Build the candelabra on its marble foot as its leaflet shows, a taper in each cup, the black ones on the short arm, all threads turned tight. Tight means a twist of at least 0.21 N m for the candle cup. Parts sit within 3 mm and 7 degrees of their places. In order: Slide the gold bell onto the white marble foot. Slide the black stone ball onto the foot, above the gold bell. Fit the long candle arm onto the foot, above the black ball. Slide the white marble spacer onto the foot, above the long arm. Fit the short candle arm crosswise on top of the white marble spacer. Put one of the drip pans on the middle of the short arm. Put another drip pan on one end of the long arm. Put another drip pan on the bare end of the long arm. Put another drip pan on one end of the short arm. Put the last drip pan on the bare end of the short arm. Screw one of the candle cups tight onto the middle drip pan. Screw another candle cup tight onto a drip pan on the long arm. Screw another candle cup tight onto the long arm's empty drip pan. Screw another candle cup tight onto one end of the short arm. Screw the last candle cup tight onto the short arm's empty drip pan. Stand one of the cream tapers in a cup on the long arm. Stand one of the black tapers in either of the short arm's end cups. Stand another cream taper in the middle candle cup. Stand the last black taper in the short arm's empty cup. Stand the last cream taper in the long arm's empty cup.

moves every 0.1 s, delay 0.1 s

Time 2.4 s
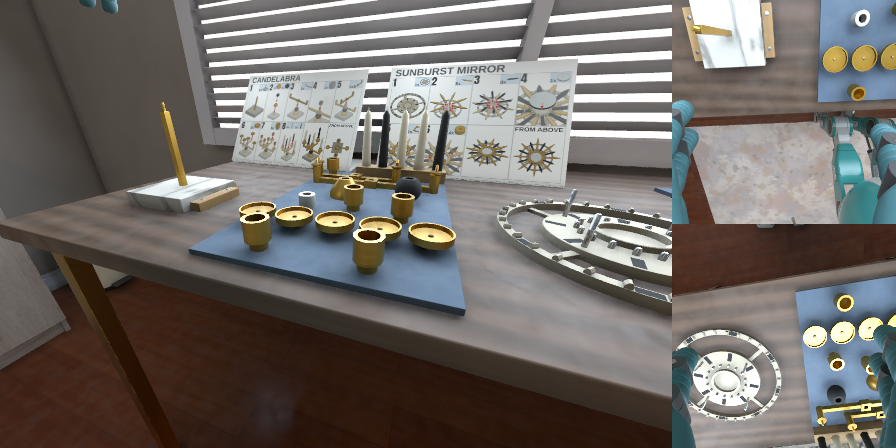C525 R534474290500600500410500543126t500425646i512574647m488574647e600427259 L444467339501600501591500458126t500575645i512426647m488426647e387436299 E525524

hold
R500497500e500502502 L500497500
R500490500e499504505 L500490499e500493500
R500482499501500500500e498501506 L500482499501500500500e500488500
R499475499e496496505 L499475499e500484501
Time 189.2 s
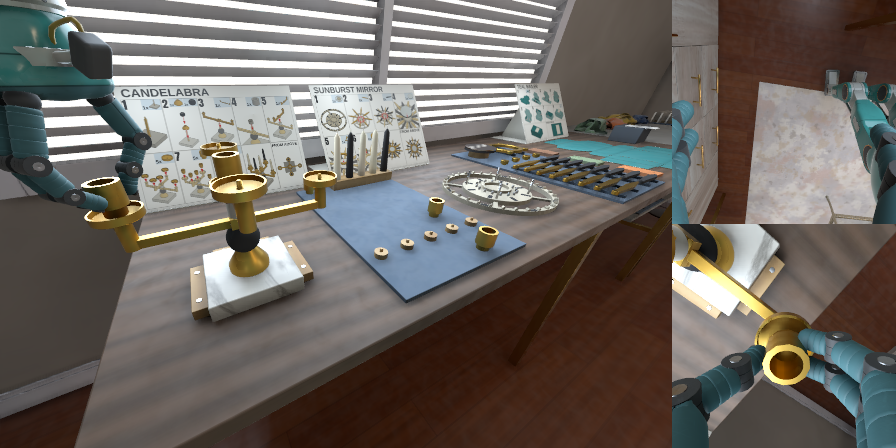C530 R441526312500600500456500410021t500480644i512518646m488519646e515471315 L389470185499600501583500556126t500575645i512426647m488426647e421433120 E466530

R500500499500555500500
R500500499500555500500
R500499499500555500500e499500500
R499499499500556500500
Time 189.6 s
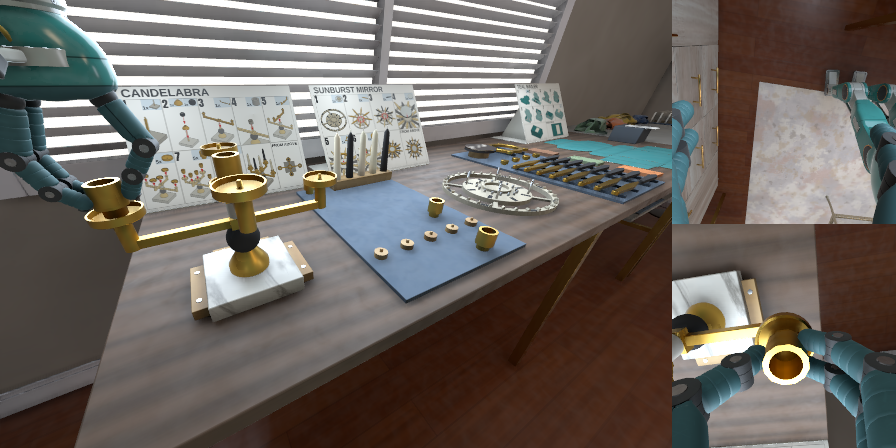C530 R441526312500600500404500472021t500480644i512518646m488519646e515472315 L389470185499600501583500556126t500575645i512426647m488426647e421433120 E466530

R499500499500556500500
R499500499500555500500
R499499499500555500500e499501499
R499499499500554500500
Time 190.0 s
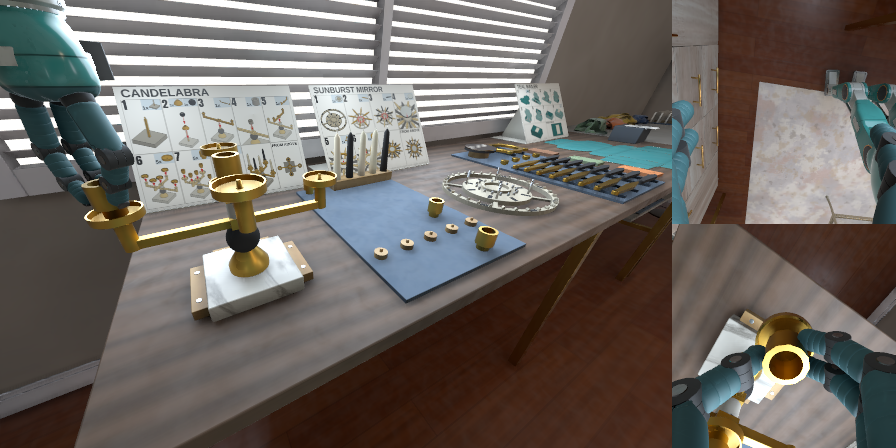C530 R441526312500600500415500552021t500480644i512518646m488519646e515473315 L389470185499600501583500556126t500575645i512426647m488426647e421433120 E466530

R499499500499550500500
R499500499499543500500
R499500499500534500500
R499500499500525500500
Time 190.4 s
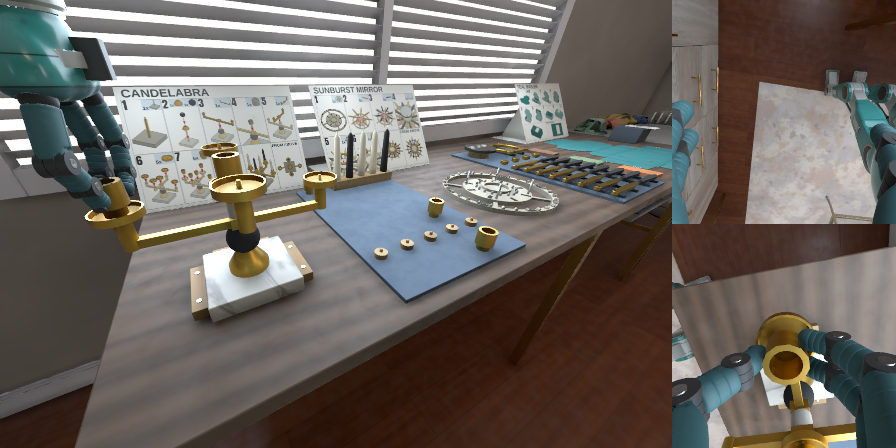C530 R441526312500600499472500596021t500480644i512518646m488519646e515475314 L389470185499600501583500556126t500575645i512426647m488426647e421433120 E466530

R499499500500522500500e500498501
R500499500500521500500
R500499499500521500500
R499500500500521500500
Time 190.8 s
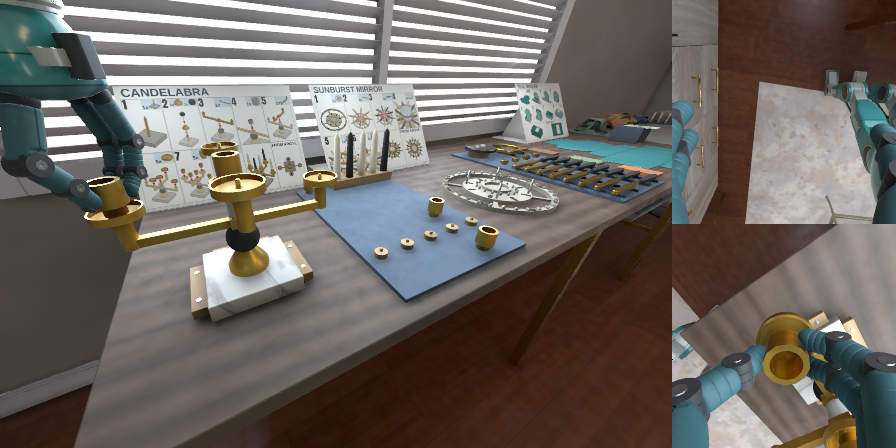C530 R440526312500600500507500600021t500480644i512518646m488519646e515474315 L389470185499600501583500556126t500575645i512426647m488426647e421432120 E466530

R499500500499521500500
R500500499499521500500
R500500499500521500500
R500500499500520500500
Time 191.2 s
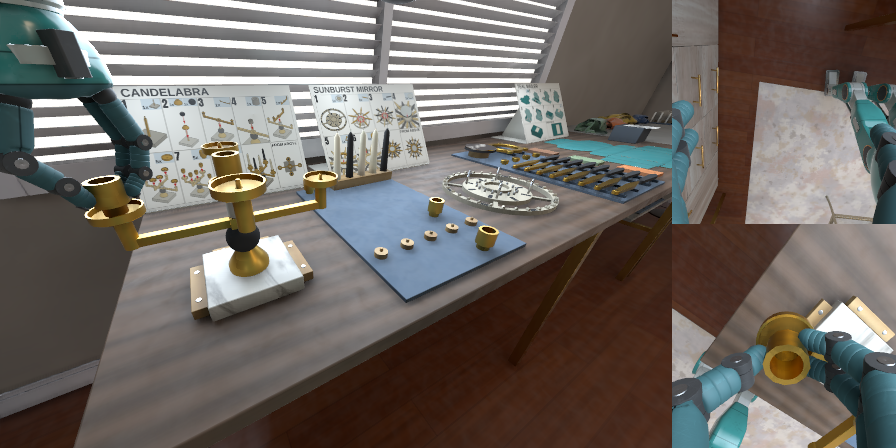C530 R440526312500600500537500593021t500481644i512518646m488519646e514475314 L389470185499600501583500556126t500575645i512426647m488426647e421432120 E466530

R500500499500515500500
R500500499499511500500
R500500499499508500500
R500500500500497500500
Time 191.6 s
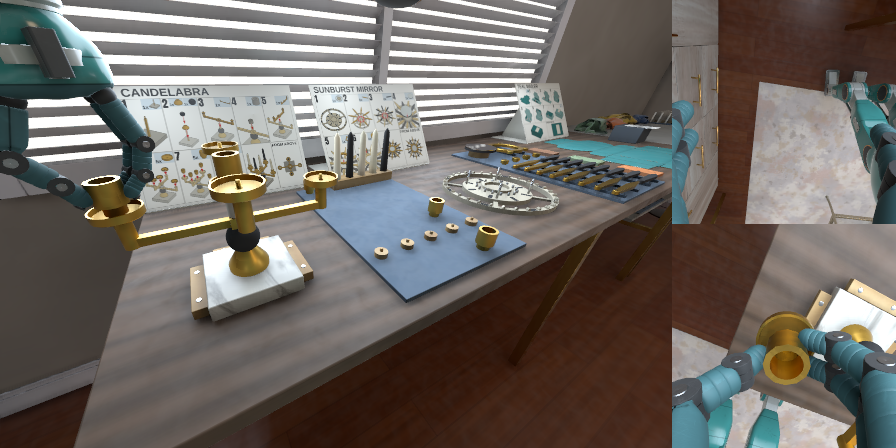C530 R440526312500600500557500582021t500480644i512518646m488519646e514476314 L389470185499600501583500556126t500575645i512426647m488426647e421432120 E466530

hold
hold
hold
hold
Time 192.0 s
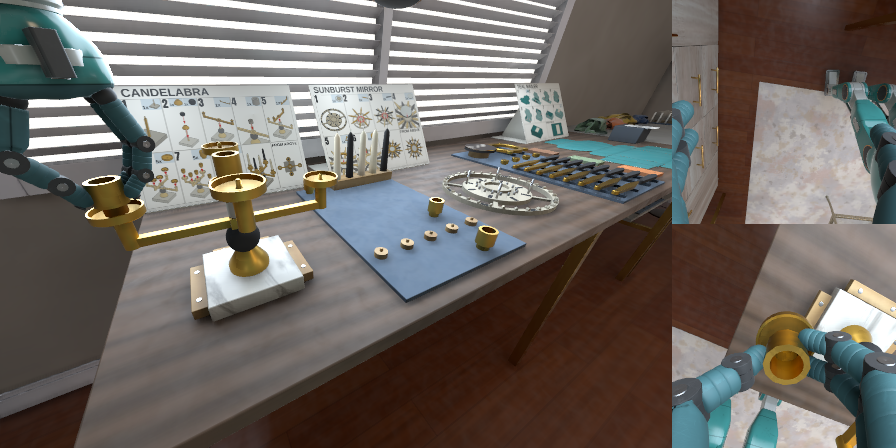C530 R440526312500600500555500584021t500481644i512518646m488519646e514476314 L389470185499600501583500556126t500575645i512426647m488426647e421432120 E466530

R500500499500497500500t500518493i500485495m500485495
R501499498500494500500t500503499i500497499m500497499
R501498499500499500500t500499500i500501500m500501500
R500496500500505500500t500498500i500502500m500503500
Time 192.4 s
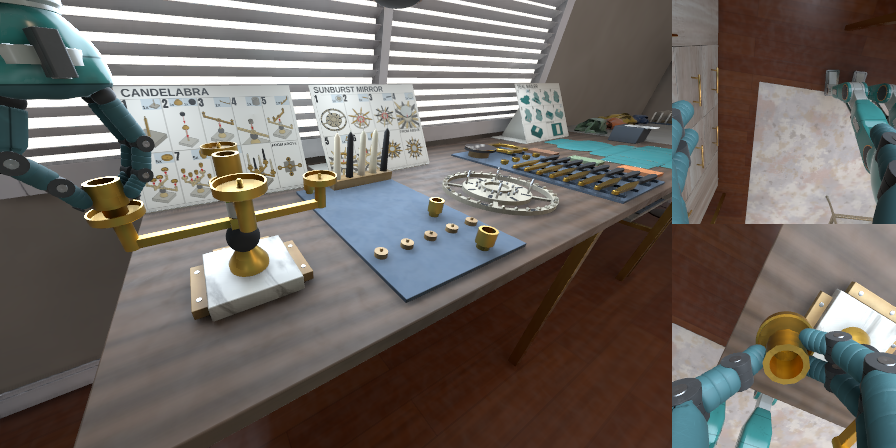C530 R441526312500600501550500586023t500479645i512519647m488520646e514476314 L389470185499600501583500556126t500575645i512426647m488426647e421432120 E466530

R500490500500505500500t500497500i500503500m500503500
R500483500500501500500t500494500i500507500m500506500
R500472500500495500500t500492500i500508500m500506500
R502464501500490500500t500495500i500506500
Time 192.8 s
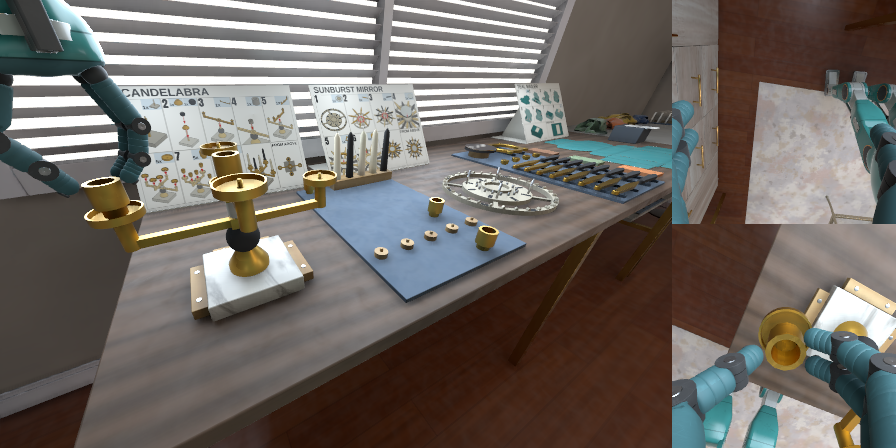C530 R441520312500600501554500584033t500474645i512524647m488525647e514474314 L389470185499600501583500556126t500575645i512426647m488426647e421432120 E466530

R510465503500486500500e508477507
R522474506500483500500e520476513
R536489509500482500500e534489519
R546502512500482500500e544502521
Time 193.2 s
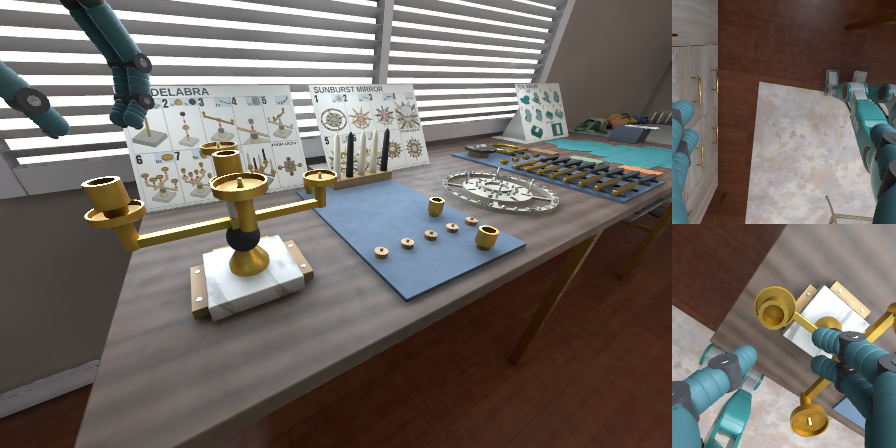C530 R447507314499600501534499594040t500471645i512529647m488528647e518465317 L389470185499600501583500556126t500575645i512426647m488426647e421432120 E466530

R551512513499482499500t500500501e549510520
R551511513499483499500
R551511512500483499500
R551511513500482500500
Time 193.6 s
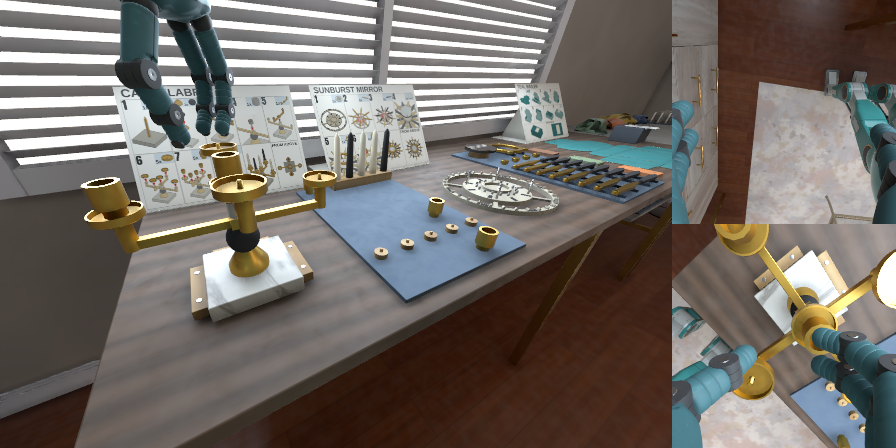C530 R469511319499600501507500600041t500471646i512529647m488528647e539467326 L389470185499600501583500556126t500575645i512426647m488426647e421433120 E466530

R551511513499482500500
R551511513499483499500
R552511513500483499500
R551511513500483500500
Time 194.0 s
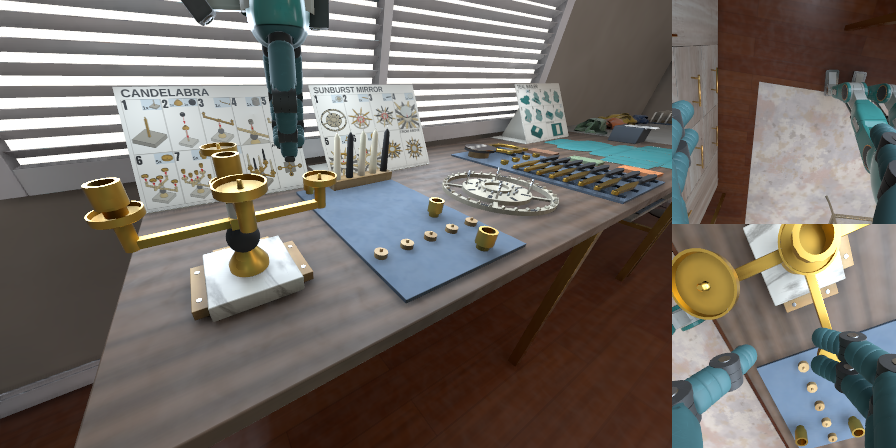C530 R492516325499600500481499598041t500471646i512529647m488528647e562470328 L389470185499600501583500556126t500575645i512426647m488426647e421433120 E466530

R551511513500483500500
R551511513500482499500e551490487
R551511513500482499500
R551510513499482500500
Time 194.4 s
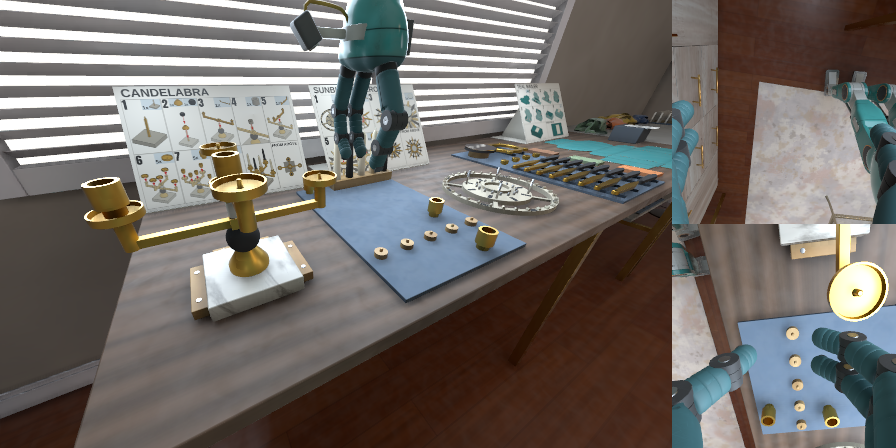C530 R514521330499600501455499589041t500471646i512529647m488528647e586468324 L389470185499600501583500556126t500575645i512426647m488426647e421432120 E466530

R551510513500483500500
R551511513500483500500
R551511512500482500500
R551512513500482500500
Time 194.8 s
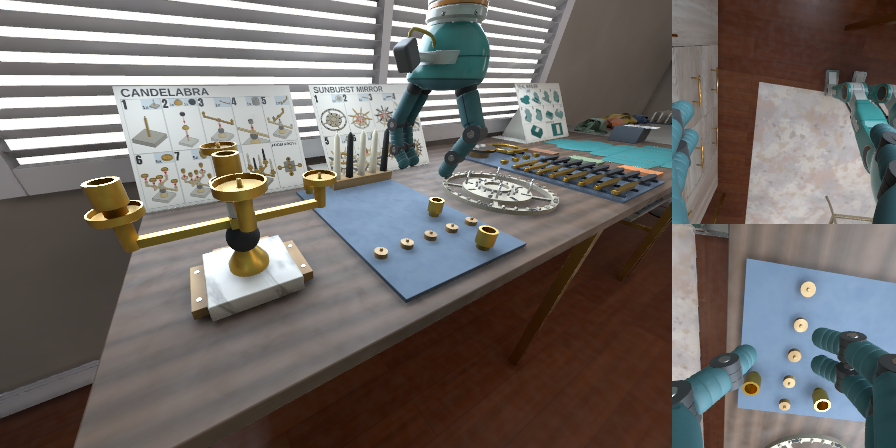C530 R536525336499600500434499575041t500471646i512529647m488528647e605461314 L389470185499600501583500556126t500575645i512426647m488426647e421432120 E466530

R549515512500482500500
R546519512500482500500
R542526511500481499500
R537532509501481499500
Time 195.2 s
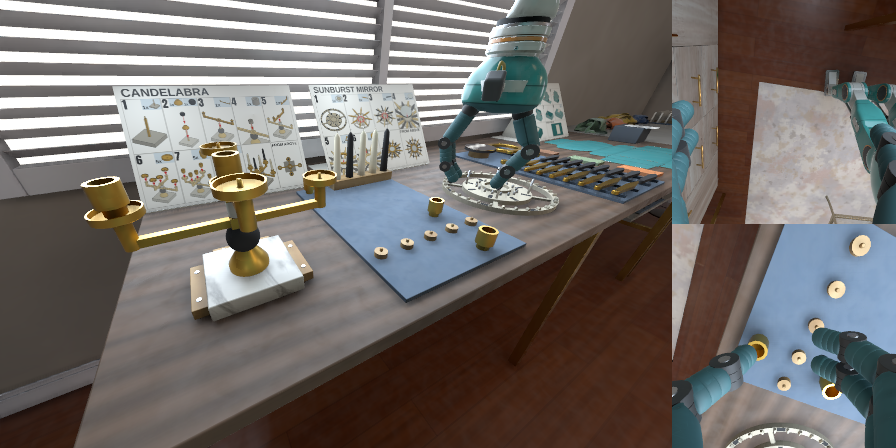C530 R557532341499600500416500554041t500471646i512529647m488528647e616451303 L389470185499600501583500556126t500575645i512426647m488426647e421432120 E466530

R530538507501482500500
R523538506500484500500
R515531504500488500500
R509520502501493500500
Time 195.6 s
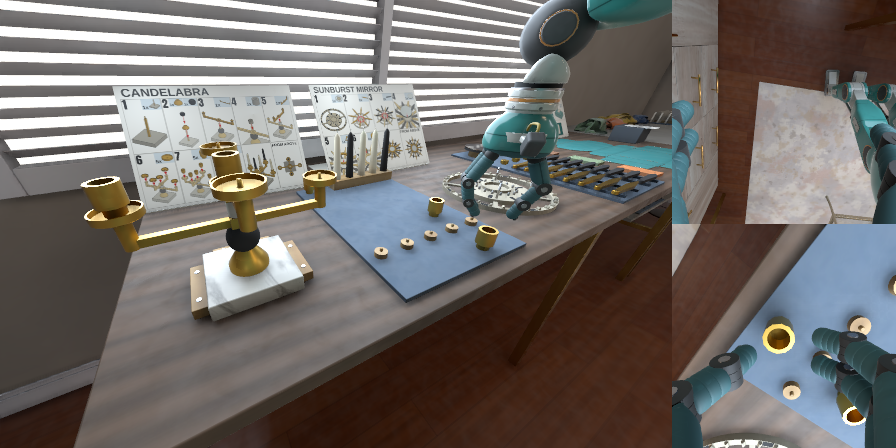C530 R570548344500600499405500531041t500471646i512529647m488528647e618452302 L389470185499600501583500556126t500575645i512426647m488426647e421432120 E466530

R503509501501497500500
R501503500500499500500
hold
hold
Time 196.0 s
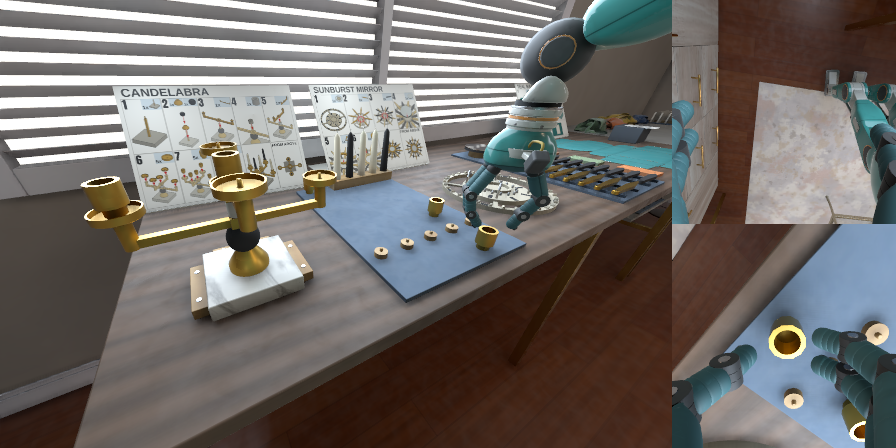C530 R571552344500600500404500527041t500471646i512529647m488528647e619455302 L389470185499600501583500556126t500575645i512426647m488426647e421432120 E466530

R499507500
R498513499500499499500
R499517499
R500515500
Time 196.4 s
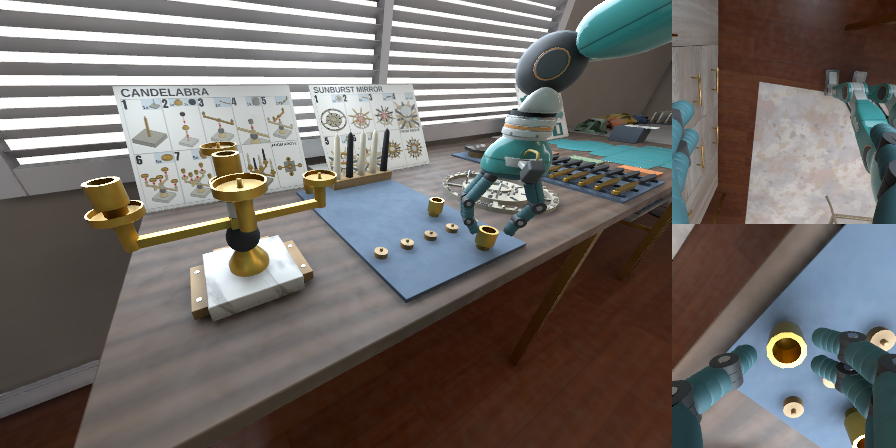C530 R571556344500600500403500526041t500471646i512529647m488528647e618457303 L389470185499600501583500556126t500575645i512426647m488426647e421432120 E466530

R500509500
hold
hold
Rt500505500i500495500m500496500
Rt500513500i500488500m500488500
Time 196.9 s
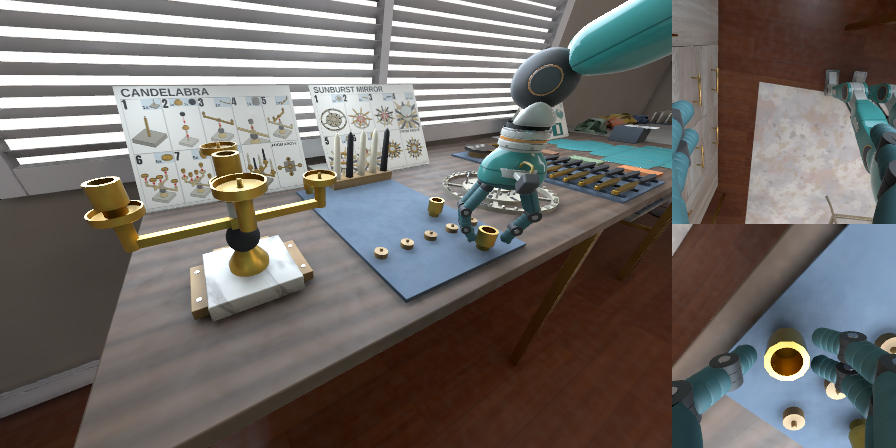C530 R571559344500600500403501526040t500471646i512529647m488528647e618460304 L389470185499600501583500556126t500575645i512426647m488426647e421432120 E466530

Rt500513500i500488500m500488500
Rt500505500m500492500
Rt500509496i500493497m500494497
R500501500t500521490i500485494m500486494
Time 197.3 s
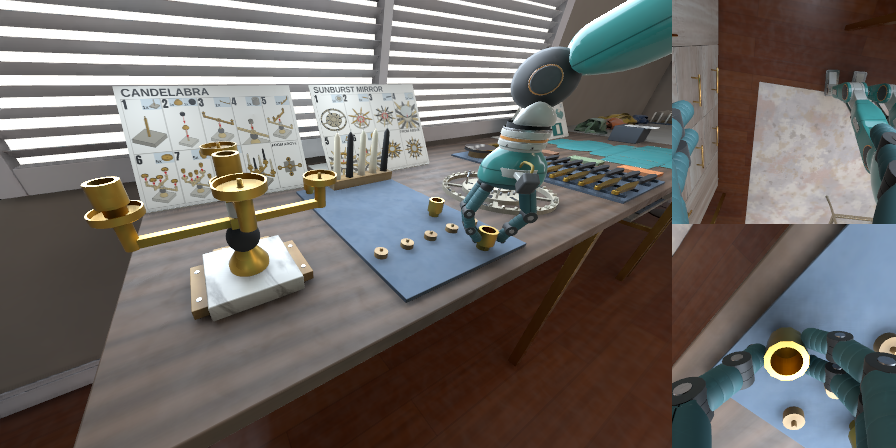C530 R571559344500600500403500526024t500479647i512520648m488520647e618460304 L389470185499600501583500556126t500575645i512426647m488426647e421432120 E466530

Rt500531483i500478490m500478490
Ri500477490
R500499500t500530484i500475489m500476490
R500493500t500529485
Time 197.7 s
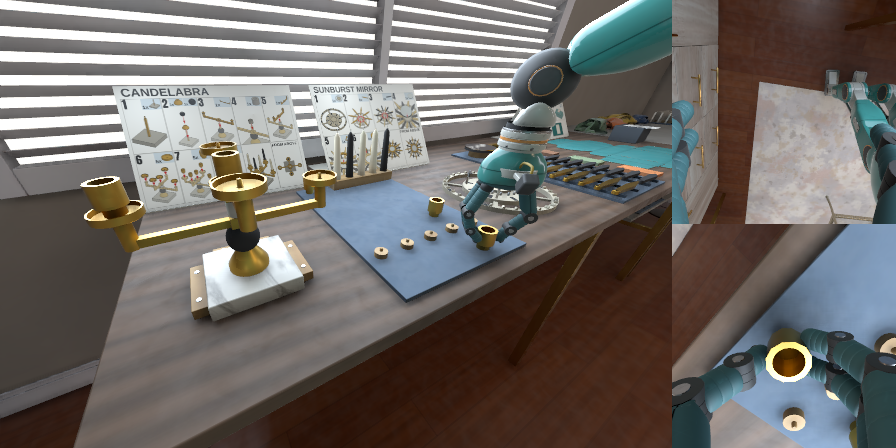C530 R571559344500600500403501526021t500482644i512520647m488520646e618460304 L389470185499600501583500556126t500575645i512426647m488426647e421432120 E466530

R498486500501498500500
R489480500501492500500
R478477500500487500500
R468475500499484500500
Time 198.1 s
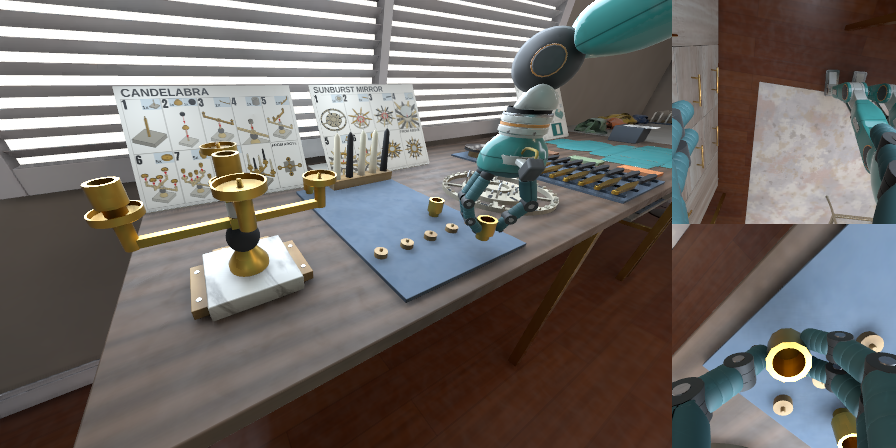C530 R568553344500600501402500518021t500482645i512520647m488520646e618457303 L389470185499600501583500556126t500575645i512426647m488426647e421432120 E466530

R461475499500482500500
R458476499500481501500
R459476500500482500500
R460476500500482500500
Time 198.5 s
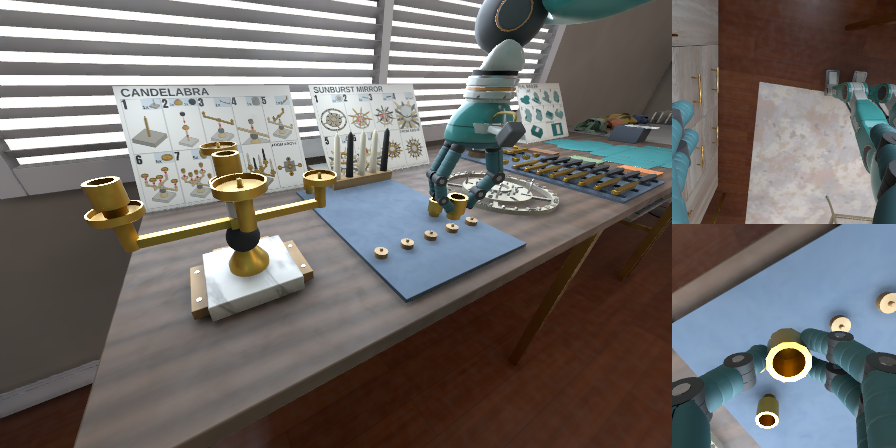C530 R551542344500600500400500491021t500482645i512520647m488520646e614460308 L389470185499600501583500556126t500575645i512426647m488426647e421432120 E466530

R459476500500482500500
R459476500500482500500
R459475499500482500500e470507519
R459476499500482500500
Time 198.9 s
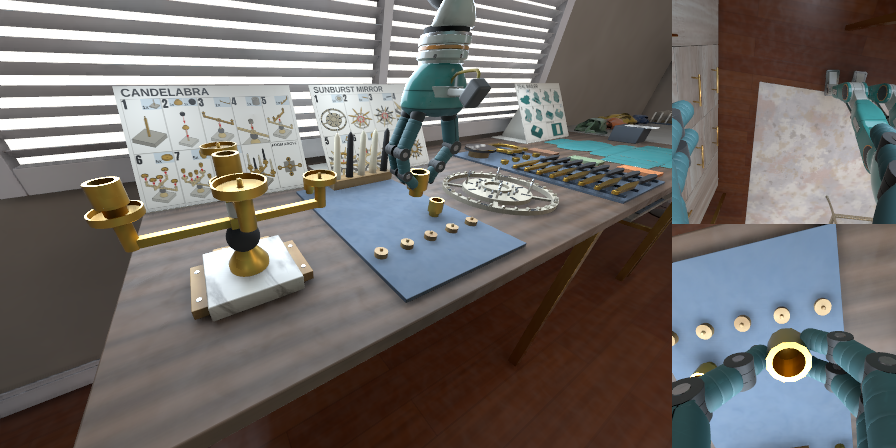C530 R533531344500600500406500465021t500482645i512520647m488520646e604467316 L389470185499600501583500556126t500575645i512426647m488426647e421432120 E466530

R459476500500482500500
R459476500500481500500
R459476499500481501500
R459476499500482501500
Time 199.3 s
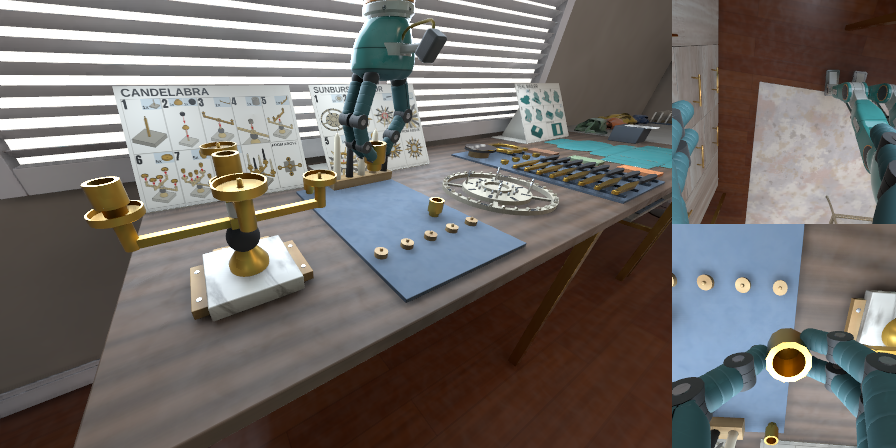C530 R515521344500600500420500440021t500482645i512520647m488520646e589469323 L389470185499600501583500556126t500575645i512426647m488426647e421432120 E466530

R460478499500482500500
R465487500501483500500
R471498500501485500500
R481506500500488500500
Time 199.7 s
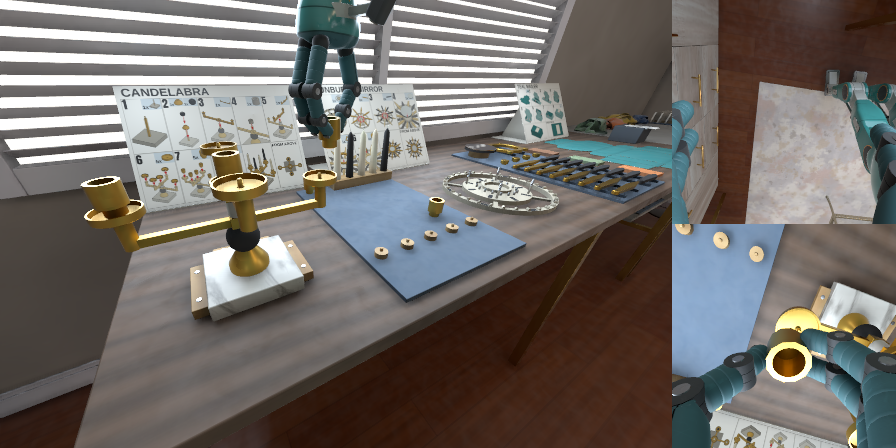C530 R499514343500600500438500421021t500482645i512520647m488520646e572469328 L389470185499600501583500556126t500575645i512426647m488426647e421432120 E466530

R491510500500492500500
R497507500
hold
hold
